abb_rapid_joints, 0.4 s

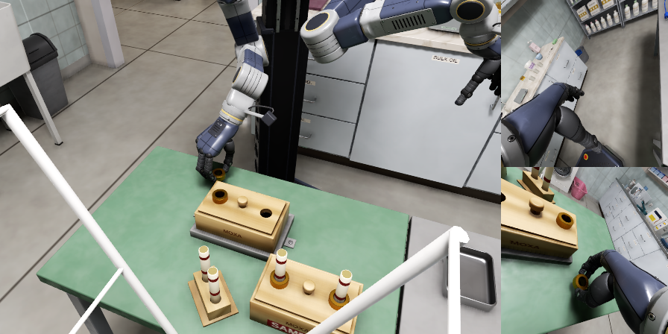R joints 60 -20 -56 111 -45 -75 51, 375 -259 39, 0 -1 -100, 53 -85 1, 27, tips 15 25 124, 24 67 125, 6 66 125, -9 40 61, -21 40 55. L joints -43 66 65 97 -96 -94 51, 448 316 255, 4 -2 -100, 20 -98 3, 96, tips 15 12 123, 21 -106 124, 4 -106 125, -13 -107 122, -28 -104 102. Torso joints 656. Base. Camera 1086 -282 682, -74 11 -66, 14 99 1
T_ROB_R: MoveAbsJ [60.1,-19.5,-56.4,111.1,-45.1,-75.4,51.3], vmax, fine, tool0;
T_ROB_R: g_MoveTo 26.9;
T_ROB_R: Set_thumb [15.3,24.9,124.0];
T_ROB_R: Set_index [23.5,67.5,125.4];
T_ROB_R: Set_middle [6.0,66.0,125.4];
T_ROB_R: Set_ring [-9.4,40.0,60.9];
T_ROB_R: Set_little [-21.0,39.6,54.5];
T_ROB_L: MoveAbsJ [-43.4,66.5,65.0,97.4,-95.9,-93.5,51.3], vmax, fine, tool0;
T_ROB_L: g_MoveTo 96.0;
T_ROB_L: Set_thumb [15.0,12.0,123.1];
T_ROB_L: Set_index [21.1,-105.7,124.2];
T_ROB_L: Set_middle [4.0,-106.2,125.3];
T_ROB_L: Set_ring [-12.6,-106.9,121.5];
T_ROB_L: Set_little [-28.2,-104.4,102.2];
Set_torso [655.8];
Set_base [0.0,0.0,0.0];

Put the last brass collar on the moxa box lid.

T_ROB_R: MoveAbsJ [62.7,-12.9,-63.9,118.7,-37.8,-84.3,40.5], vmax, fine, tool0;
T_ROB_R: g_MoveTo 12.1;
T_ROB_R: Set_thumb [16.0,36.7,121.4];
T_ROB_R: Set_index [22.8,61.6,124.1];
T_ROB_R: Set_middle [5.8,59.4,123.3];
T_ROB_R: Set_ring [-9.4,40.9,56.9];
T_ROB_R: Set_little [-21.0,40.6,51.9];
T_ROB_L: MoveAbsJ [-43.4,66.4,65.1,97.4,-95.8,-93.5,51.3], vmax, fine, tool0;
Set_base [-0.2,0.1,0.0];
